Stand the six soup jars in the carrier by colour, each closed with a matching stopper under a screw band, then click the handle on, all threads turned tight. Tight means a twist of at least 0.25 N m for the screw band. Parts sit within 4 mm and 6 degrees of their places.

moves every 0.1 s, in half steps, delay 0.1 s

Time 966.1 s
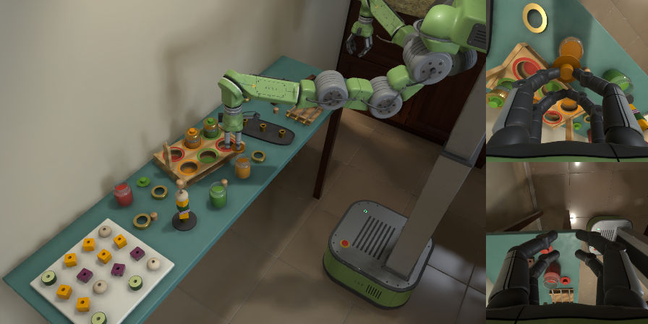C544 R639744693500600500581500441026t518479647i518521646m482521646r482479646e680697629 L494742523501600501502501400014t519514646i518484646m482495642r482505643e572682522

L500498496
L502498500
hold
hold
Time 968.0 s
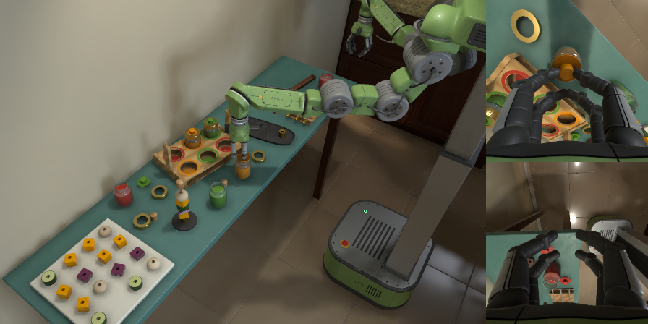C544 R639744693500600500581500441026t518479647i518521646m482521646r482479646e680697629 L500753521500600500502500400014t519514646i518484645m482495642r482505643e578690522

L516566500t499471484i500539477m500529481r500471480
L516568500t499469483i500541476m500531479r500469478
Lt499467481i500543473m500534475r500466474
L514568500i500544473m500534474
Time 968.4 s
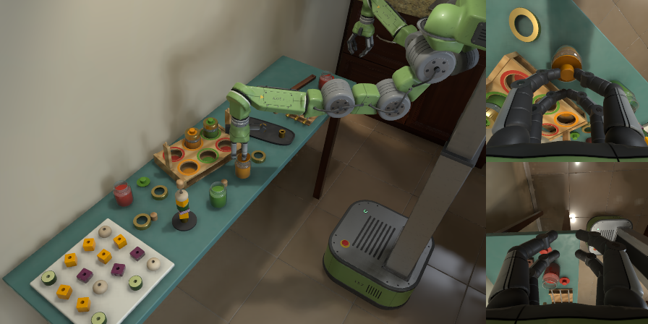C544 R641744694499600500581501441026t518479647i518521646m482521646r482479646e680697629 L500753521499600499502499400014t518515645i518485644m482495642r482505643e577691522

Lt500467481
L514562500i500544473
L512540501
L508516501
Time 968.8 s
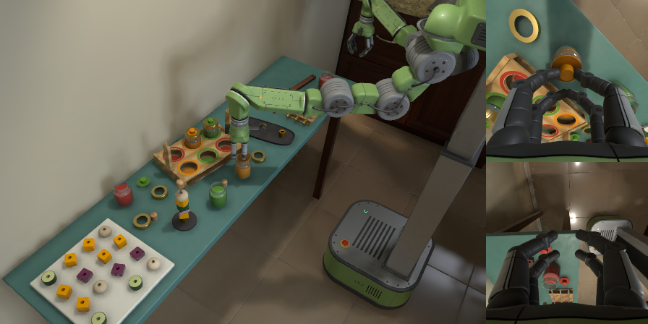C544 R641744693499600500581501441026t518479647i518521646m482521646r482479646e680697629 L500753521500600499502499400014t518514644i518485643m482495642r482505643e576690522

L504502500
L504492500
L504482500
L504472500i500545470
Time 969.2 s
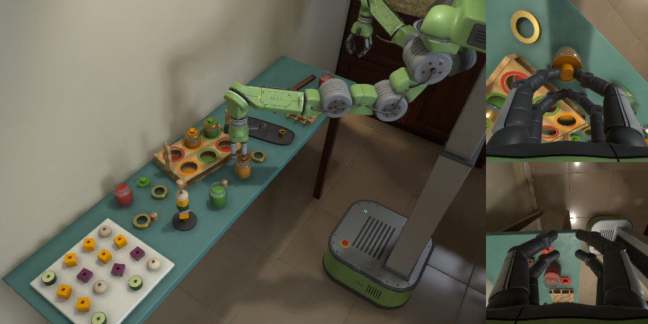C544 R639744693500600500581500441026t518479647i518521646m482521646r482479646e680697629 L500753521502600500502500400014t518514645i518484645m482495642r482505643e577690522

L496470500
L490476499
L486482500
L490490499
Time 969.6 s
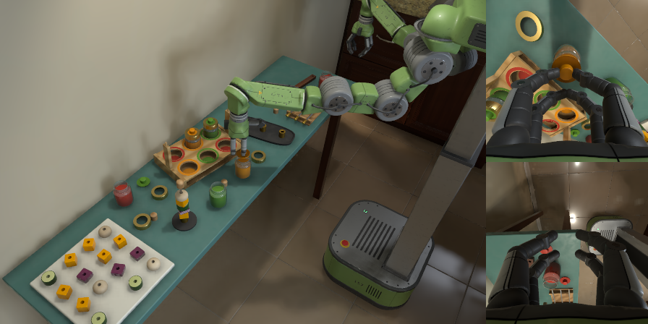C544 R640744693499600500581500441026t518479647i518521646m482521646r482479646e680697629 L499748521500600500502500400014t518513645i518483645m482495642r482505643e576687522

hold
hold
L504496500
Lt500469482i500546468m500534475
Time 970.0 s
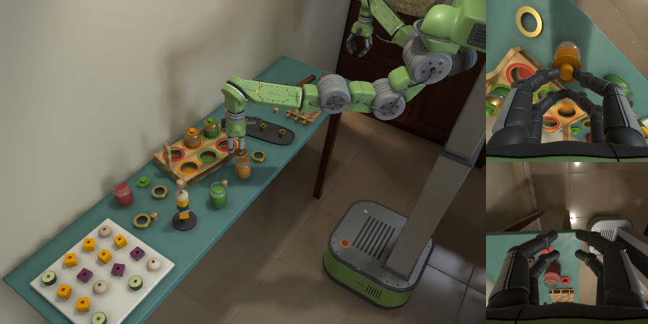C544 R639744693500600500581500441026t518479647i518521646m482521646r482479646e680697629 L498747521501600500502500400014t518513645i518483645m482495642r482505643e575686522

hold
L510506499
L518514498500500502500
L518516498
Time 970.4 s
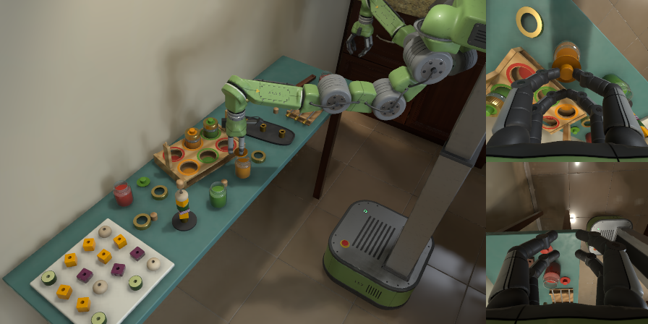C544 R639744693500600500581500441026t518479647i518521646m482521646r482479646e680697629 L498747521500600500502500400014t518514645i518484645m482495642r482505643e575686522

L510512499
L504510500
L502512500t500469482i500545469m500533476r500467475
L502512500
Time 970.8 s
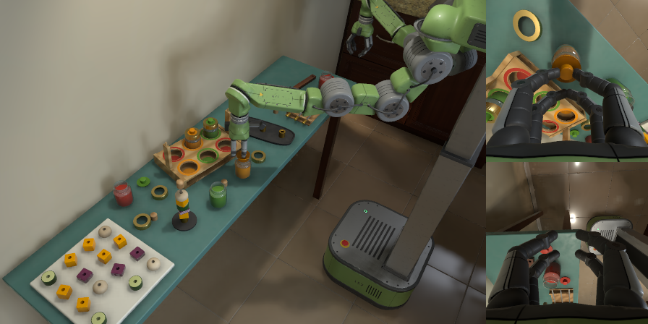C544 R640744693500600500581500441026t518479647i518521646m482521646r482479646e680697629 L500750521500600500502500400014t518514645i518484645m482495642r482505643e578689522

L502512500
L504514500
L506514499
L506512499
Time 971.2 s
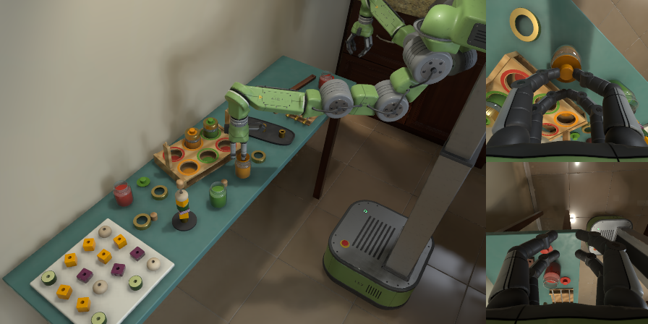C544 R639744693500600500581500441026t518479647i518521646m482521646r482479646e680697629 L500753521500600500502500400014t518514645i518484645m482495642r482505643e578690522

L506512499
hold
hold
L506524499
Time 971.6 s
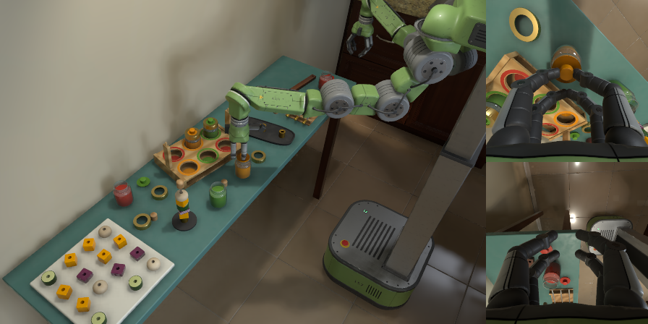C544 R640744693499600500581500441026t518479647i518521646m482521646r482479646e680697629 L500753521499600500502500400014t518514645i518484645m482495642r482505643e578690522

L508538501
L510548501
L512552499t500468481i500545471m500534475r500466474
L510554499
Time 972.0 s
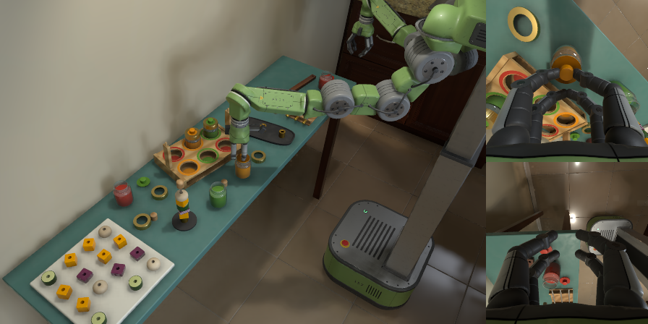C544 R640744693499600500581501441026t518479647i518521646m482521646r482479646e680697629 L500754521498600500502500400014t518513645i518484645m482495642r482505643e578691522

hold
hold
R473504489 L506526499t500475487i500537480m500527482r500472481
R450512482500500498500 L502502500t500491497i500514496m500510495r500490495
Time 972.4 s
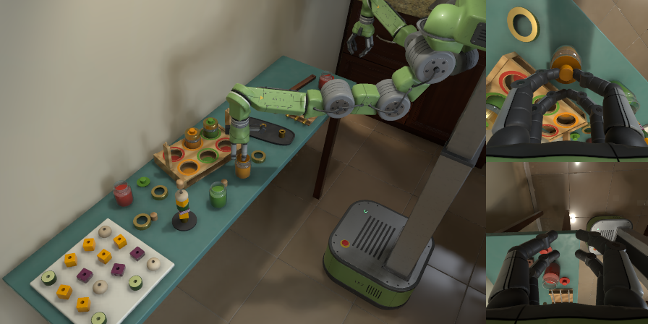C544 R640744694499600500581501441026t518479647i518521646m482521646r482479646e680697629 L500754521499600499502500400014t518513644i518483644m482495642r482505643e577691522

R426526474 L498496500t500501500i500500501m500500501r500500501
R416540472 L500490500i500499500m500499500r500501500
R414550470 L506470499t500501499m500499499r500501499
R418552469 L508444499t500501499i500499499m500499499r500501499
